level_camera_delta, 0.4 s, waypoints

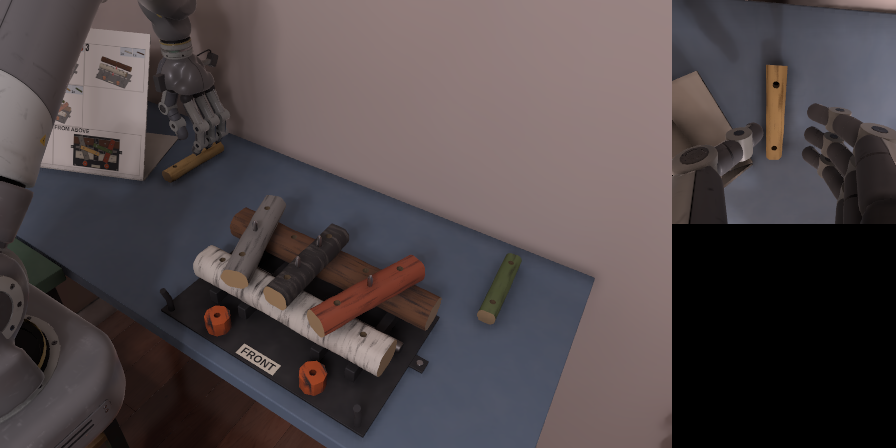R -287 559 964, 4 100 -4, 84 -6 -55, 50, tips 0 -38 176, 30 36 178, 0 36 178, -30 36 178. Base. Camera 640, 2 64 77, 100 -3 0

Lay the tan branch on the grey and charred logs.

R493515513502500500501t500500500i500500500m500499500r500500500 B500500500
